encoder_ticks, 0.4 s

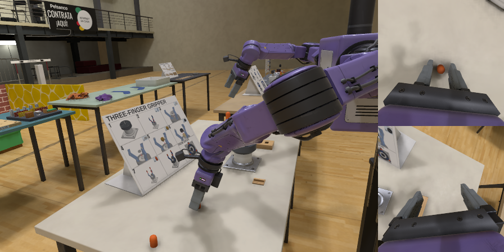R joints 137 85 50 128 44 92 -8, 485 -357 1044, 49 -12 -86, 34 -88 32, 94. L joints 87 60 62 114 38 64 51, 487 252 802, 33 1 -94, 1 -100 0, 40. Torso joints 764. Base. Camera 274 900 1242, 31 -91 -28, -95 -31 -5
3603,3019,2622,3510,2551,3090,1954,94,3041,2732,2752,3342,2480,2774,2633,40,764,0,0,2048

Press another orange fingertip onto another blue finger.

3603,3019,2622,3509,2551,3090,1954,94,3040,2731,2752,3341,2480,2773,2634,4,764,0,0,2048
